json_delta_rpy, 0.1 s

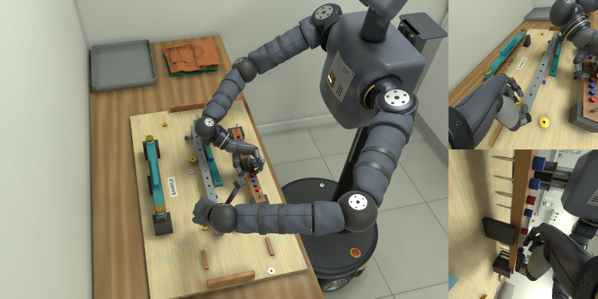R 422 132 87, -13 85 -51, -99 -17 -2, 9, tips 17 30 107, 18 64 108, 7 44 74, -10 40 65, -22 39 59. L 571 256 103, -37 -23 -90, -68 73 9, 9, tips 17 -30 107, 18 -64 108, 6 -43 74, -10 -40 66, -21 -40 59. Base. Camera 721 911 1143, -16 -65 -75, -97 23 1

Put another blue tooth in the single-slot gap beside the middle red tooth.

{"right": {"position": {"x": 2.3, "y": -3.4, "z": 15.7}, "rotation": {"roll": -0.9, "pitch": 0.7, "yaw": -1.0}, "grip": 0.10}}
